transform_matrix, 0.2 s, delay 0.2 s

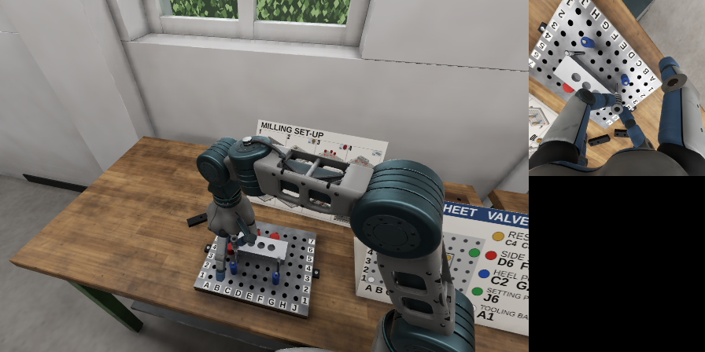R 334 343 1007, 0 0 -100, -1 100 0, 13, tips 0 -16 157, 97 0 156, 0 16 157, -98 0 156. Base. Head 14 43. Camera 20 184 1552, 71 18 -68, 25 -97 0
matrix: -1.000 -0.009 0.001 0.334 -0.009 1.000 0.003 0.343 -0.001 0.003 -1.000 1.007; gripper: 0.013; thumb: 0.000 -0.016 0.157; index: 0.097 0.000 0.156; middle: 0.000 0.016 0.157; ring: -0.098 0.000 0.156
base: 0.000 0.000 0.000
head: 0.249 0.751

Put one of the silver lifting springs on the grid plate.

matrix: -1.000 -0.010 0.001 0.334 -0.010 1.000 0.002 0.344 -0.001 0.002 -1.000 0.998; gripper: 0.000; thumb: 0.000 -0.006 0.152; middle: 0.000 -0.001 0.148
head: 0.247 0.752
